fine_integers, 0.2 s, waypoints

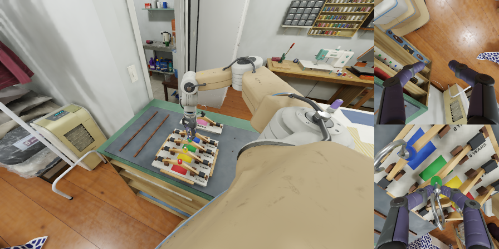R 368 -420 128, -3 2 -100, -92 39 4, 8, tips 0 -12 145, 0 12 146. L 375 249 228, -1 0 -100, 39 92 0, 41, tips 0 29 146, 0 -29 146. Base. Head -48 43. Camera 72 -63 650, 49 -55 -68, -75 -67 0
36828,-41955,12782,17293,-26016,-568,759,0,-1177,14521,0,1241,14600,37477,24865,22779,-6318,-30712,-46,4125,0,2902,14576,0,-2883,14625,0,0,0,-8420,7489

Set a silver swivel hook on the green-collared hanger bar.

36816,-42038,12017,17317,-26050,-536,0,0,-199,14082,0,-252,13960,37450,24849,22779,-6320,-30719,-43,4127,0,2906,14574,0,-2939,14618,-2,-3,0,-8412,7488
